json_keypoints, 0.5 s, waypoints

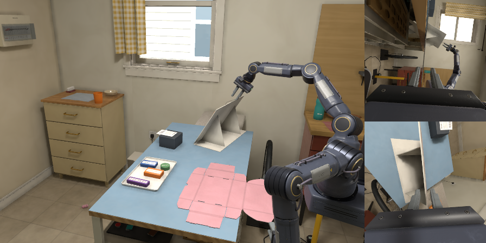R 701 -378 304, 50 -2 -86, 86 -4 50, 26. L 240 358 7, 50 -87 0, 0 0 100, 26. Base. Camera 76 1318 776, 48 -81 -34, -86 -52 1
{"right": {"points": [641.0, -375.1, 407.8, 681.5, -376.7, 292.5, 721.0, -378.6, 315.6]}, "left": {"points": [180.4, 461.8, 6.6, 240.0, 357.6, 29.9, 239.9, 357.5, -16.3]}, "base": [0.0, 0.0, 0.000]}

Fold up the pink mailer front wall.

{"right": {"points": [595.4, -322.2, 382.0, 619.3, -323.3, 262.2, 661.7, -324.6, 279.4]}, "left": {"points": [190.6, 453.7, 96.6, 250.9, 348.9, 114.4, 251.0, 351.3, 68.3]}, "base": [0.1, -0.1, 0.000]}
